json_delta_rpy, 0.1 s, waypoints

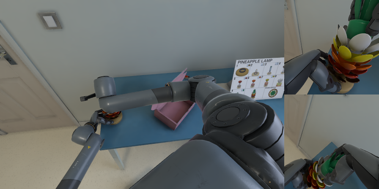R 557 -137 182, 0 0 -100, 95 -31 0, 41, tips 13 17 123, 26 74 125, 6 75 125, -14 68 121. L 557 -106 27, -1 -72 -69, -100 -4 5, 43, tips 18 -4 123, 27 -84 125, 6 -44 73, -13 -41 65. Base. Head -35 50. Camera 109 -42 720, 53 -37 -76, -57 -82 0

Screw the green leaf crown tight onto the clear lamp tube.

{"right": {"position": {"x": 3.0, "y": -0.9, "z": 0.4}, "rotation": {"roll": 0.1, "pitch": 0.2, "yaw": -0.6}, "grip": 0.29, "thumb": {"thumb_x": 1.0, "thumb_y": 1.5, "thumb_z": 0.0}, "index": {"index_x": 0.0, "index_y": -0.4, "index_z": 0.0}, "middle": {"middle_x": 0.0, "middle_y": -0.5, "middle_z": 0.0}, "ring": {"ring_x": -0.3, "ring_y": -0.1, "ring_z": 0.0}}, "left": {"position": {"x": -1.6, "y": 3.0, "z": -18.1}, "rotation": {"roll": 1.3, "pitch": 1.7, "yaw": 1.3}, "grip": 0.44, "thumb": {"thumb_x": -1.3, "thumb_y": -1.5, "thumb_z": 0.3}, "index": {"index_x": -0.1, "index_y": -0.4, "index_z": 0.9}, "middle": {"middle_x": 0.0, "middle_y": 0.0, "middle_z": 0.1}, "ring": {"ring_x": -0.1, "ring_y": 0.0, "ring_z": -0.8}}, "head": {"pan": 0.2, "tilt": 0.0}}
